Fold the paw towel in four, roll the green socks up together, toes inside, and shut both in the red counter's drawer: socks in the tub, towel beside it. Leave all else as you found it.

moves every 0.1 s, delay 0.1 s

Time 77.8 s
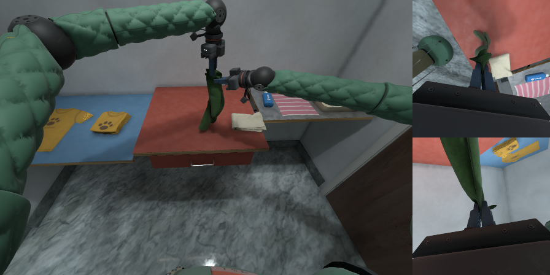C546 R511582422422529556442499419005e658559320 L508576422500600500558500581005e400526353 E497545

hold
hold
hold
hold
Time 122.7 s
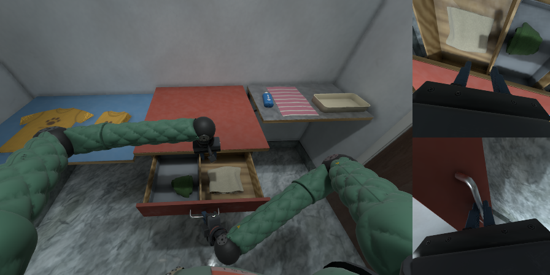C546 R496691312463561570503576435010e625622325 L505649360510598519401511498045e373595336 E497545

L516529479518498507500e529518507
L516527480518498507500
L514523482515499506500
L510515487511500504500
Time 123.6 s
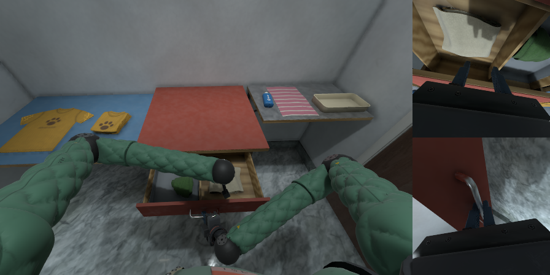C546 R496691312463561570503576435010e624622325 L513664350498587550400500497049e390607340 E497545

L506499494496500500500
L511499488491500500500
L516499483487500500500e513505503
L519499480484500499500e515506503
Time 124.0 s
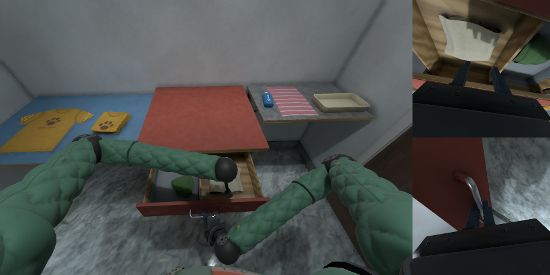C546 R496691312463561570503576435010e624622325 L516664346498590543400500497049e392608340 E497545

L521499478483500499500
L522499477482500499500
L521499477483500499500
L521499478483500499500
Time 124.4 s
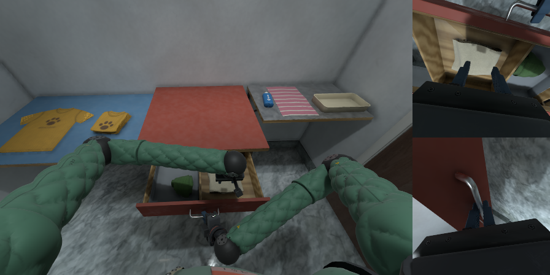C546 R496691312463561570503576435010e624622325 L524664338499598520400500497049e399611341 E497545

L517499481485500499500
L514498485488500499500
L508498491493500500500
hold
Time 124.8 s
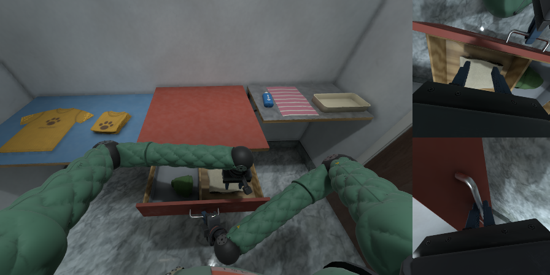C546 R496691312463561570503576435010e624622325 L531664331500600501400500497049e406616340 E497545

L500499498
hold
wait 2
L499499499
L498499499
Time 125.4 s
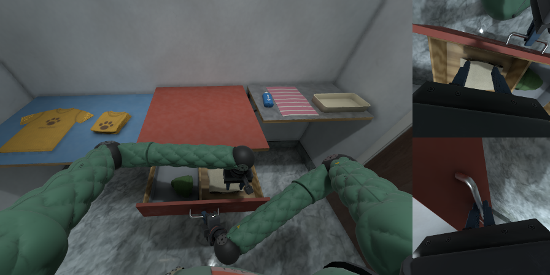C546 R496691312463561570503576435010e624622325 L531664331499600500400499497049e407617340 E497545

hold
L499499499
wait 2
R502497508 L492495502
R501498519 L482491506e480490500
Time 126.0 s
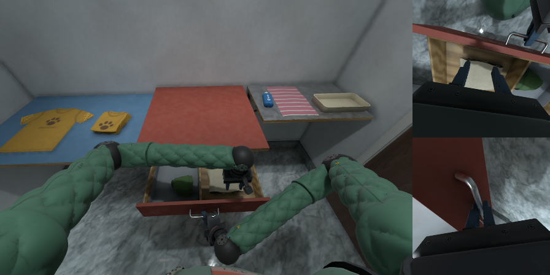C546 R496691312463561570503576435010e624622325 L530664331499600500400499497049e406617340 E497545

R500498534e506479511 L468486512e466484498
R500498543e506475513 L458481517e457481495
R499498549e506474513 L452478519e452480492
R499498551e505475513 L450477520e451478489
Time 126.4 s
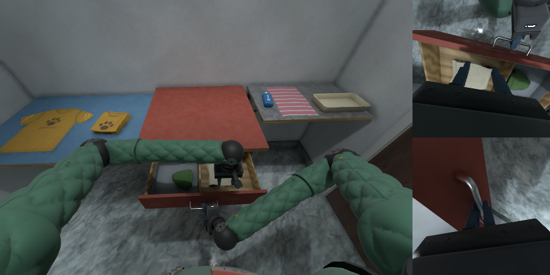C546 R495691324463561570503576435010e625617329 L519659335499600500400499497049e394612339 E497545

R500498548e503477512 L452478518e453478488
R500498548e501479512 L452477519e454477486
R499498549e500480511 L451477518500500500500e455478484
R499498550e498481511 L450476519e456477482
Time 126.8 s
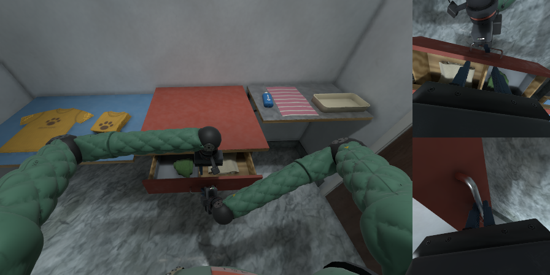C546 R495691344462561570503576435010e627607333 L500651344500600500400500497049e375603334 E497545

R499498549e497483511 L451477519e458477481
R499498548e496484511 L452478519e461478480
R499498547e494486510 L450477520e462477478
R499498542e493488509 L452478518
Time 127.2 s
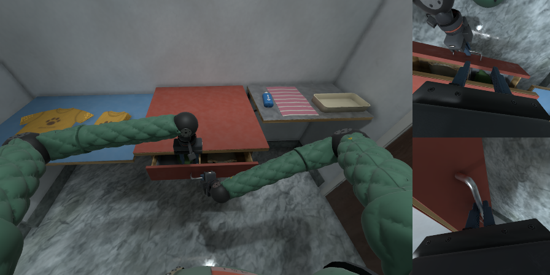C546 R494690364462561570503576435010e626600338 L479641352500600500400500497049e357592326 E497545

R499498534e493491508 L452478519
R500498528e493493507 L451477519
R500498521e494495506 L452477519
R500498516e494496505 L452477518
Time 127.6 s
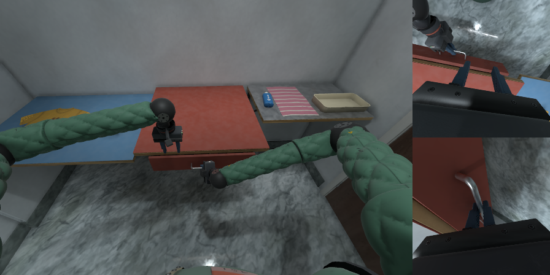C546 R494691378463561570503576435010e625596340 L460633361500600500400500497049e342583316 E497545

R500498509 L452477519
L455479518
L464483514
L477488509
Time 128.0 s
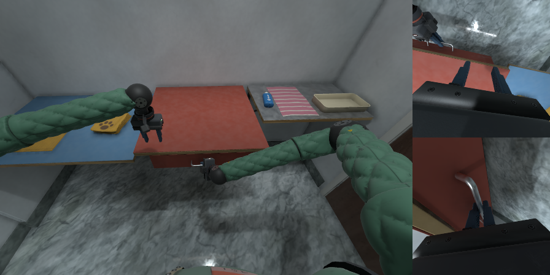C546 R494691382463561570503576435010e624595341 L440624369500600500400500497049e331576306 E497545

L489493505
hold
hold
hold
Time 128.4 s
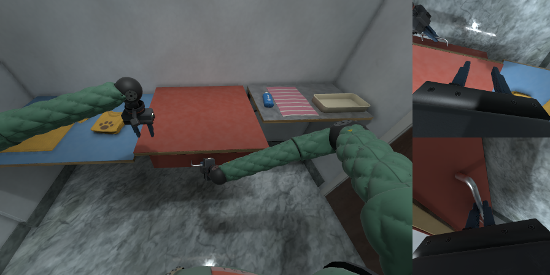C546 R494691382463561570503576435010e624595341 L434621372500600500400500497049e329574303 E497545

hold
hold
L503498499
hold
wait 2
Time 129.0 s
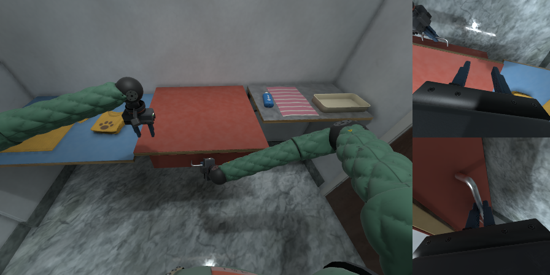C546 R494691382463561570503576435010e624595341 L434621372500600500400500497049e329574303 E497545

R500498503501500500530
hold
hold
hold
R501494504
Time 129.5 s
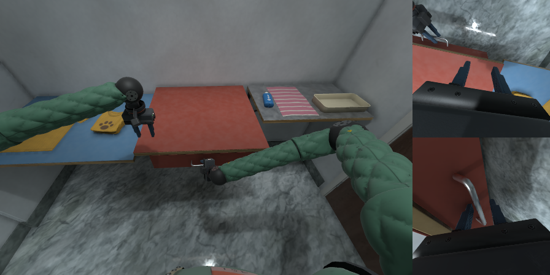C546 R494691381463562570503576435037e624595341 L434621372500600500400500497049e329574303 E497545

R503489499
R507483491
R513476478
R519472466e522489491
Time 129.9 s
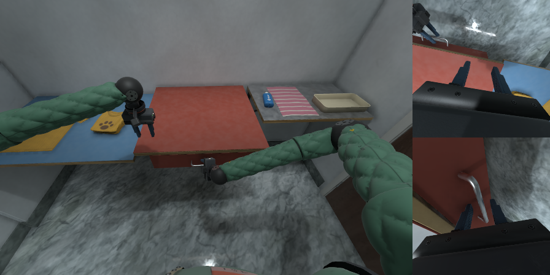C546 R495688380463561570503576435040e626594340 L434621372500600500400500497049e329574303 E497545

R521468461e524486490
R520468462e523487489
R515475470e517491491
R510483479e511494494
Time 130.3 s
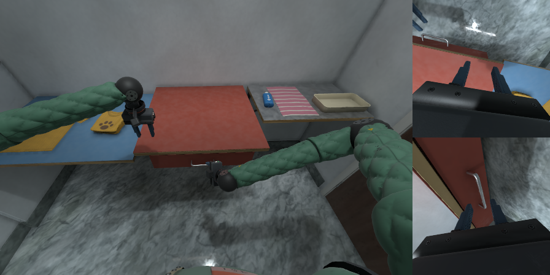C546 R502676366463561570503576436040e636589336 L434621372500600500400500497049e329574303 E497545

R505492490e504497498
hold
hold
hold
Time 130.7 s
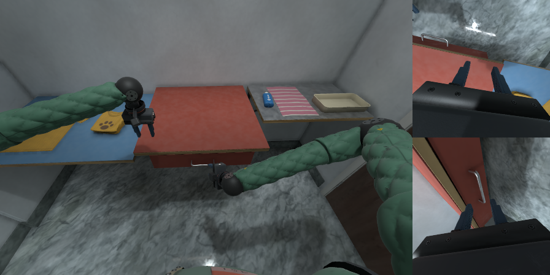C546 R505672361463561570503576436040e639587334 L434621372500600500400500497049e329574303 E497545

L501498498
hold
hold
hold
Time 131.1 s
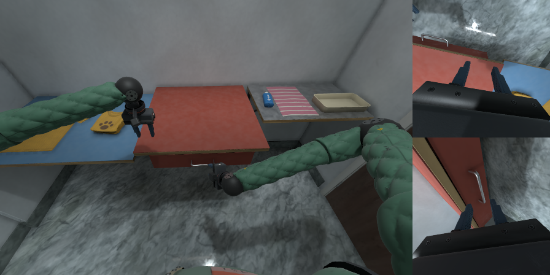C546 R505672361463561570503576436040e639587334 L434621372500600500400500497049e329574303 E497545

hold
hold
hold
hold
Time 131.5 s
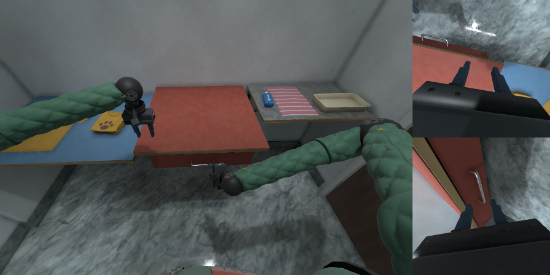C546 R505672361463561570503576436040e639587334 L434621372500600500400500497049e329574303 E497545

hold
hold
hold
hold
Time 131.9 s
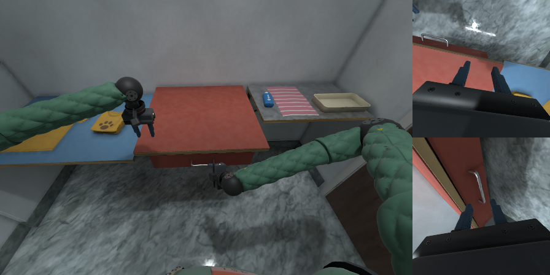C546 R505672361463561570503576436040e639587334 L434621372500600500400500497049e329574303 E497545

done
